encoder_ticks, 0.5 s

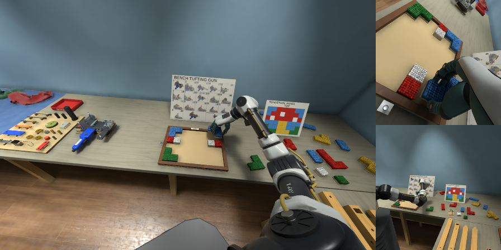R joints 29 52 86 84 -91 -56, 484 -441 72, 0 0 -100, 50 86 0, 34, tips 15 22 124, 24 71 126, 6 71 125, -10 43 56, -22 42 51. Torso joints 258. Base. Head -26 38. Camera 123 -43 600, 64 -34 -69, -43 -90 4
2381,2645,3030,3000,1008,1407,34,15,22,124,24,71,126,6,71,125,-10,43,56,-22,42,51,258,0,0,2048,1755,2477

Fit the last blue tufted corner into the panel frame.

2378,2641,3024,2995,1010,1398,19,16,38,120,22,63,123,6,62,123,-10,43,55,-21,41,52,258,0,0,2048,1755,2477
